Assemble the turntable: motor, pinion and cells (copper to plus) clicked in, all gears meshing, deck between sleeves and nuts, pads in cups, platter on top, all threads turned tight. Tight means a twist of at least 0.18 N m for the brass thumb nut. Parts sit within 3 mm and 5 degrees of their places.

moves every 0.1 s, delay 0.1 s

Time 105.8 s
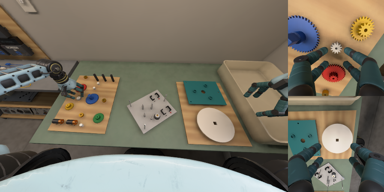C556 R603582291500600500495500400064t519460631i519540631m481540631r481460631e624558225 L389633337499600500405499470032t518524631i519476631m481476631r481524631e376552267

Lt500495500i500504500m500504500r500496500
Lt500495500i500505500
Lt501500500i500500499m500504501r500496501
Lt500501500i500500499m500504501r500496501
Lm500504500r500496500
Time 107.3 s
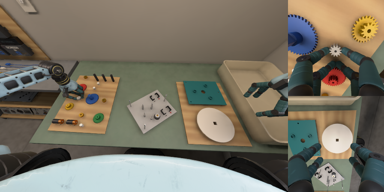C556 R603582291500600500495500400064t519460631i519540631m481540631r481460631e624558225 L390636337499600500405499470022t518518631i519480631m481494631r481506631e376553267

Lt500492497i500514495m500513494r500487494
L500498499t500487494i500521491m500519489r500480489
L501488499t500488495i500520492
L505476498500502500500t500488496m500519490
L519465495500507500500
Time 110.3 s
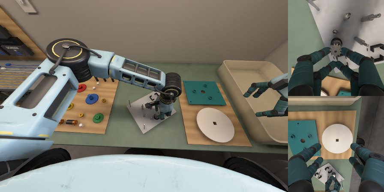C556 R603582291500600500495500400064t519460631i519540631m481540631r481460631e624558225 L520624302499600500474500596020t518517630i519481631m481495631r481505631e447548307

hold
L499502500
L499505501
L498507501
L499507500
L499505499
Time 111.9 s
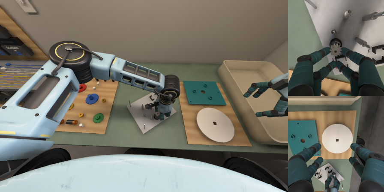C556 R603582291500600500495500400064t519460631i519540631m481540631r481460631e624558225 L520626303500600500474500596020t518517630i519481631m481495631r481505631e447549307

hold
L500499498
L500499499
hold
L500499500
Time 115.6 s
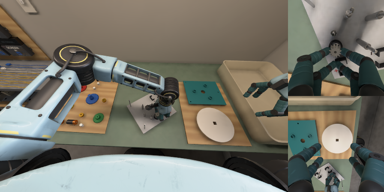C556 R603582292500600500495500400064t519460631i519540631m481540631r481460631e624558226 L520630303499600499474500596017t518515629i519482630m481496630r481504630e448551307

L499497499501500499500
hold
hold
L499498499
hold
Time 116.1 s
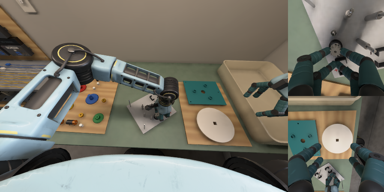C556 R603582291500600500495500400064t519460631i519540631m481540631r481460631e624558225 L520629302500600500474500596017t518515629i519482630m481496630r481504630e447551307

hold
L499499499
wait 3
Lt500477489i500536479m500534474r500466474
Lt500496499i500507498m500507497r500493497
L499498499t500502500i500498500m500498500r500502500
Lt500503500i500497500m500495500r500505500
Lt500507500i500493500m500488500r500512500
Lt500509501i500492500m500483500r500517500
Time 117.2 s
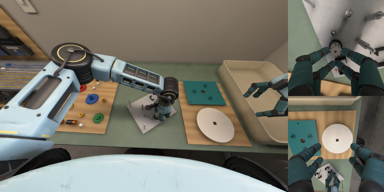C556 R603582291500600500495500400064t519460631i519540631m481540631r481460631e624558225 L520629302500600500474500596025t518519630i519478631m481492631r481508631e447550307

Li500495500m500486500
Lt501500501i500502500
hold
Lr500501500
L499495499
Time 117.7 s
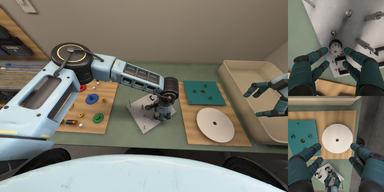C556 R603582291500600500495500400064t519460631i519540631m481540631r481460631e624558225 L520629302500600500474500596033t519524631i519475631m481476631r481524631e447550307

L498485499500501500500
L492475498500506500500t500502500i500498500m500498500r500502500
L480468496500515500500
L464468492500528500500m500499500
L447472489500541500500
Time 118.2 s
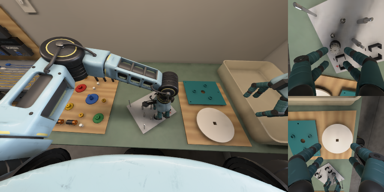C556 R603582291500600500495500400064t519460631i519540631m481540631r481460631e623558225 L516621302500600500484500599034t519525631i519475631m481475631r481525631e444547307

L433479486500551500500
L425486485500557501500
L421492487499560501500
L419496492499561502500
L417499499499561501500
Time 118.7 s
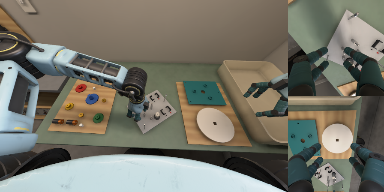C556 R603582291500600500495500400064t519460631i519540631m481540631r481460631e624558225 L488613297501600500558499582035t519526631i519474631m481475631r481526631e416542303

L417501507500561501500e422507446
L417503512500561501500e429510437
L416504514500561501500
L415506512500560502500
L414507507500560502500
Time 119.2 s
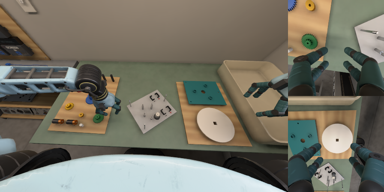C556 R603582291500600500495500400064t519460631i519540631m481540631r481460631e624558225 L453614301501600500600499505035t519526631i519474631m481475631r481526631e383545279

L414509502500560502500
L416510497500561501500
L418511492500561501500
L420512486500560501500
L425514481500558502500e504518435
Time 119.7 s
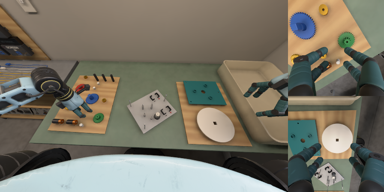C556 R603582292500600500495500400064t519460631i519540631m481540631r481460631e624558225 L417617302501600500566499425035t519526631i519474631m481475631r481526631e370556245

L432515478500555502500e508515444
L444515478500548502500e509510454
L458514482500537501500e508505468
L472511487500525501500e506503481
L485507493499513501500
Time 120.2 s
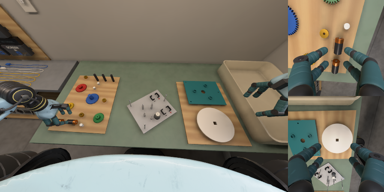C556 R603582292500600500495500400064t519460631i519540631m481540631r481460631e624558226 L392623295501600501501501400035t519526631i519474631m481475631r481526631e372561221

hold
hold
hold
L504503499
L507506499
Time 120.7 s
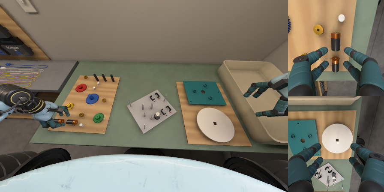C556 R603582292500600500495500400064t519460631i519540631m481540631r481460631e624558226 L390625293500600500494500400035t519526631i519474631m481475631r481526631e373562219

L507511499
L504516500
L501518500
L500519499i500501500m500501500r500499500
L500516499t500496499i500507498m500507498r500493498
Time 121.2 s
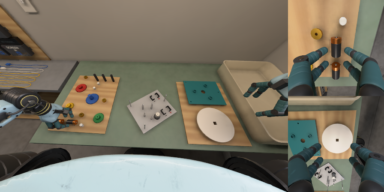C556 R603582292500600500495500400064t519460631i519540631m481540631r481460631e624558226 L392631293500600499494499400035t519526631i519474631m481475631r481526631e372561221

L500511499t500496500i500505500m500505500r500495500
L500506499t500496500i500503500m500503500r500497500
Lt500496499i500506499m500506499r500494499
Lt500496500i500503500m500504500r500496500
Lt500496501i500501501
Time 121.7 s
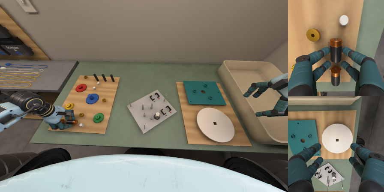C556 R603582292500600500495500400064t519460631i519540631m481540631r481460631e624558226 L392635293500600500494500400024t519520630i519480630m481481630r481519630e372560222

Lt500502501i500498501m500503501r500497501
Lm500503501r500497501
Lt500496499i500506498m500503499r500496499
Lt500489497i500514496m500510496r500490496
Lt500485495i500521492m500516492r500484492
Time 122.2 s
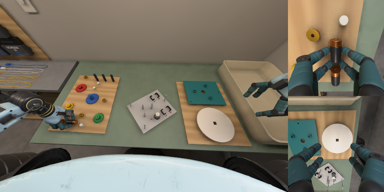C556 R603582292500600500495500400064t519460631i519540631m481540631r481460631e624558226 L392635293500600500494500400023t519519631i519480631m481486630r481514631e372560222

L500498500i500520492r500486493
L502492501t500486495i500521492m500510496r500490496
L506484504501499500500r500492497
L517479511501497500500e498503512
L531477518500495500500
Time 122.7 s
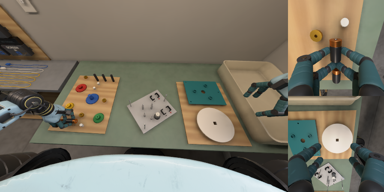C556 R603582292500600500495500400064t519460631i519540631m481540631r481460631e624558226 L393632294500600500494500400020t519517631i519481631m481494627r481506627e372560222

L547477525500493500500
L558478527500492500500
L567479524500491500500
L572480519500491500500
L575481512500490499500
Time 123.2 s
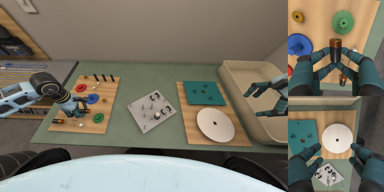C556 R603582292500600500495500400064t519460631i519540631m481540631r481460631e624558225 L415622304499600500505500400020t519517631i519481631m481494627r481506627e370557241

L577483505501490499500e518478569
L577484497501490499500e526477568
L577486490500490499500e534476567
L577488487500490499500
L577489487500490498500
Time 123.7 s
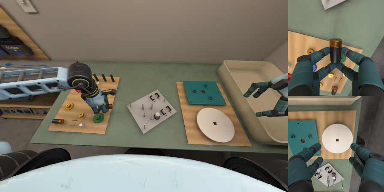C556 R603582292500600500495500400064t519460631i519540631m481540631r481460631e624558225 L448615305498600500520500402020t519517631i519481631m481494627r481506627e378547272

L578491492500490498500
L579493497500490498500
L579495502500490498500e573491547
L579497505500490498500
L579500507501490498500
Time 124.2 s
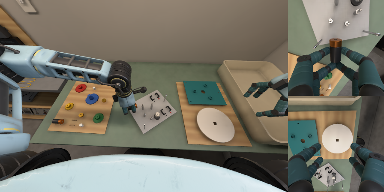C556 R603582291500600500495500400064t519460631i519540631m481540631r481460631e624558225 L481612303498600500535500406020t519517631i519481631m481494627r481506627e404541297

L579503507501490498500
L578510507501490498500
L575516507501490498500
L564526506500491498500
L551533505501493498500
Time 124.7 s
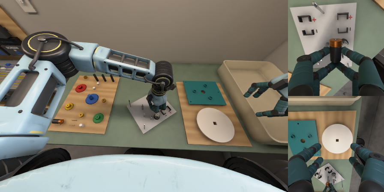C556 R603582291500600500495500400064t519460631i519540631m481540631r481460631e624558225 L514616307498600500548500412020t519517631i519481631m481494627r481506627e437543307

L533534504
L518529502501498499500
L507519501
hold
hold
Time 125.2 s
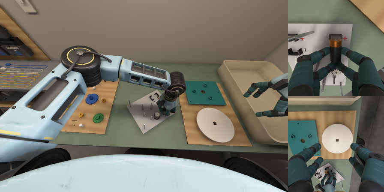C556 R603582291500600500495500400064t519460631i519540631m481540631r481460631e624558225 L526628308498600499553500415020t519517631i519481631m481494627r481506627e453552306

hold
L499499500501500499500
hold
hold
L498502499
L497504498
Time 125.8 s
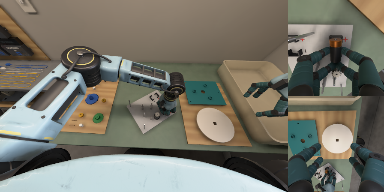C556 R603582291500600500495500400064t519460631i519540631m481540631r481460631e624558225 L526628308499600500553500415020t519517631i519481631m481494627r481506627e453552306

L497504498
L498503498
L499504499
L499505499
L499504499
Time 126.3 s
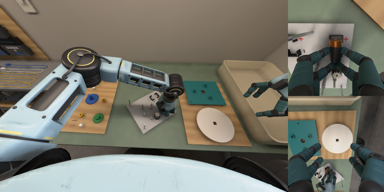C556 R603582291500600500495500400064t519460631i519540631m481540631r481460631e624558225 L526630308499600500553501415020t519517631i519481631m481494627r481506627e452553306

hold
hold
hold
L499501499t500483494i500527488m500513493r500487493
L499503499t500472485i500542472m500528479r500472479
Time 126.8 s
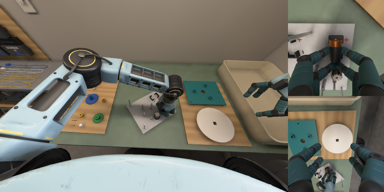C556 R603582291500600500495500400064t519460631i519540631m481540631r481460631e624558225 L526631308499600500553501415020t519517631i519481631m481494627r481506627e452553306

L499505499t500463475i500551455m500538463r500462463
L499506499i500551454m500538463r500462463
L499507500t499463475i500552454m500537463r500462463
L499508500
L499509500
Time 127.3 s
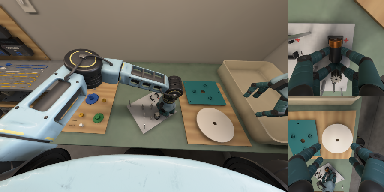C556 R603582292500600500495500400064t519460631i519540631m481540631r481460631e624558225 L526633308500600501553500415018t519516630i519482631m481496627r481505627e453554306

L498508500
L498506500
hold
hold
hold
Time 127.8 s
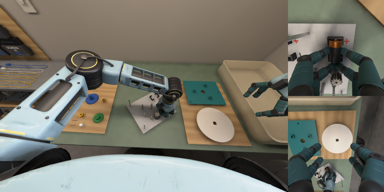C556 R603582292500600500495500400064t519460631i519540631m481540631r481460631e624558226 L526634308500600501553501415018t518516630i519482631m481496627r481505627e453555306

L498501500
L498498500
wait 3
Lt501464476i500552453
hold
hold
L499498500
L499497500
